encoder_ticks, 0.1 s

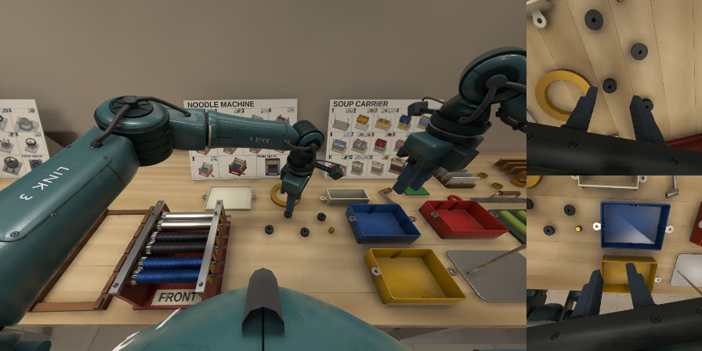R joints 90 69 -70 117 -80 107 34, 377 -310 224, -1 1 -100, 26 -96 -1, 32. L joints 97 -4 -105 74 -78 77 135, 446 -91 89, -1 0 -100, -86 51 1, 44. Torso joints 437. Base. Head 0 42. Camera 113 0 492, 74 0 -67, 0 -100 0
3074,2839,1248,3380,1136,3271,2434,32,3147,2001,850,2886,1155,2926,3584,44,437,0,0,2048,2048,2526

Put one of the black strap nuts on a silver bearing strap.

3073,2840,1248,3380,1136,3270,2433,32,3141,2004,846,2892,1148,2914,3589,44,437,0,0,2048,2047,2526
